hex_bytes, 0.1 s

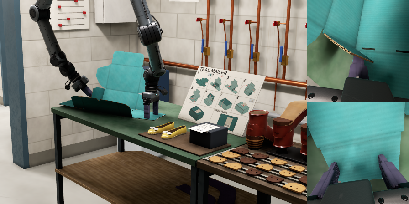R -7 591 2263, 0 100 0, 47 0 88, 82. L -352 548 2513, 67 74 -4, -43 35 -83, 0. Base. Camera 1405, 0 23 97, 100 -1 0

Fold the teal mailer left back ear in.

8008008008008008001F88B17EC861800800800FF6800800800
